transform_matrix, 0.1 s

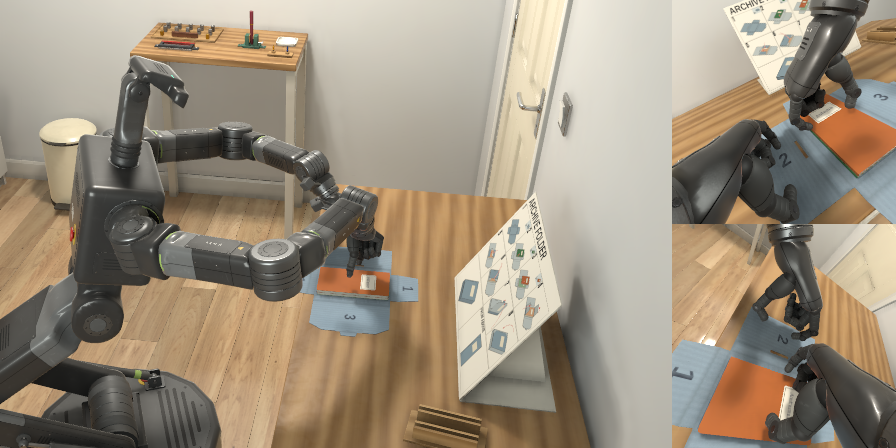R 576 -201 42, -13 -17 -98, 60 77 -21, 42, tips 15 7 120, 16 85 120, 7 43 74, -10 40 66, -21 39 60. L 593 -94 28, -11 -32 -94, -84 54 -9, 35, tips 14 -12 111, 15 -81 112, 6 -44 75, -10 -40 66, -21 -39 60. Base. Camera 11 -1590 1098, 29 80 -53, 95 -32 5
right matrix: -0.788 0.602 -0.127 0.576 0.615 0.769 -0.171 -0.201 -0.005 -0.213 -0.977 0.042; gripper: 0.042; thumb: 0.015 0.007 0.120; index: 0.016 0.085 0.120; middle: 0.007 0.043 0.074; ring: -0.010 0.040 0.066; little: -0.021 0.039 0.060
left matrix: -0.539 -0.836 -0.105 0.593 -0.778 0.542 -0.317 -0.094 0.322 -0.089 -0.942 0.028; gripper: 0.035; thumb: 0.014 -0.012 0.111; index: 0.015 -0.081 0.112; middle: 0.006 -0.044 0.075; ring: -0.010 -0.040 0.066; little: -0.021 -0.039 0.060
base: 0.000 0.000 0.000

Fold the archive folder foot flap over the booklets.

right matrix: -0.788 0.614 -0.047 0.594 0.616 0.785 -0.070 -0.220 -0.007 -0.084 -0.996 0.046; gripper: 0.043; thumb: 0.016 0.007 0.119; index: 0.015 0.086 0.120; middle: 0.007 0.043 0.075; ring: -0.010 0.040 0.067
left matrix: -0.616 -0.787 0.036 0.540 -0.756 0.577 -0.309 -0.115 0.222 -0.218 -0.950 0.032; thumb: 0.015 -0.012 0.111
